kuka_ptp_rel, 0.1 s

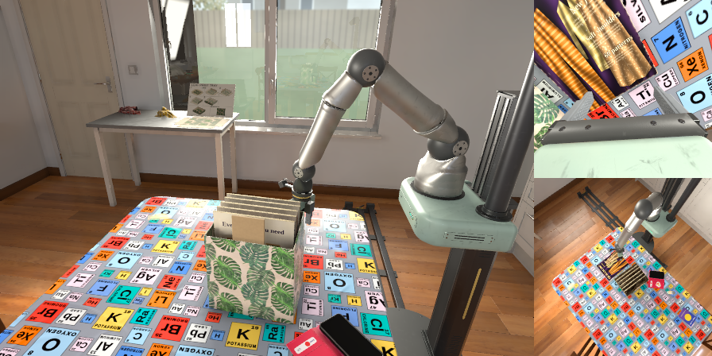R joints -20 48 -16 116 37 20 4, 489 56 63, 2 1 -100, -50 -87 -2, 110. Torso joints 584. Base. Camera 462 1044 691, 13 -90 -40, -99 -15 0

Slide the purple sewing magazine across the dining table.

PTP_REL {A1 -0.34, A2 0.07, A3 -0.19, A4 0.03, A5 -0.04, A6 0.00, A7 0.35}
